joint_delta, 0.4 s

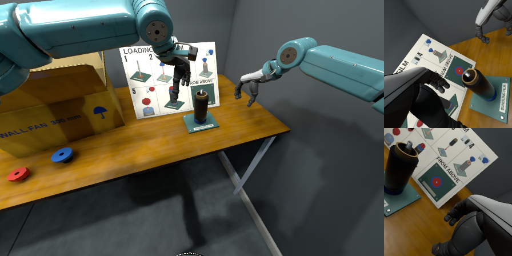R joints 112 30 -91 66 93 -58 4, 698 -152 102, 0 0 -100, 84 54 0, 50, tips 15 14 125, 21 79 125, 4 80 126. L joints 127 28 -95 92 79 -74 55, 617 96 179, 2 4 -100, -98 19 -1, 81, tips 15 2 124, 22 -95 125, 4 -95 126. Torso joints 186. Base. Camera 204 10 392, 71 8 -69, 12 -99 0

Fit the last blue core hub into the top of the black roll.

R498499499498500501499499t500499500i500500500m500500499 L520701489692506509444501t500500500i500500500m500500500 T501 B500500500
